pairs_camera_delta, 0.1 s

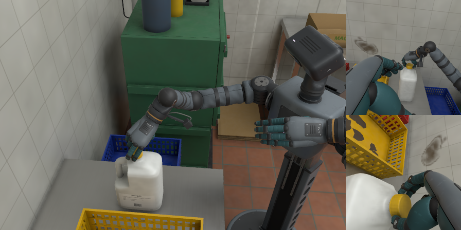R -122 124 1098, -35 57 74, -47 58 -67, 40, tips 15 21 124, 24 75 125, 6 76 125, -10 40 61, -21 40 55. L 286 31 887, -35 8 93, 94 4 35, 96, tips 15 12 123, 21 -106 124, 4 -106 125, -13 -107 122, -28 -104 102. Camera 1073, -1 -76 -65

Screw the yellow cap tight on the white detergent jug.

R: position x=-1 y=+0 z=+0 rotation rx=+0.2 ry=+11.9 rz=+10.0 grip=-15 thumb thumb_x=+1 thumb_y=+15 thumb_z=-3 index index_x=-1 index_y=-9 index_z=-1 middle middle_x=+0 middle_y=-9 middle_z=-2 ring ring_x=+0 ring_y=+0 ring_z=-3 little little_x=+1 little_y=+0 little_z=-1 | L: position x=+0 y=+0 z=+0 rotation rx=-0.1 ry=+0.0 rz=+0.0
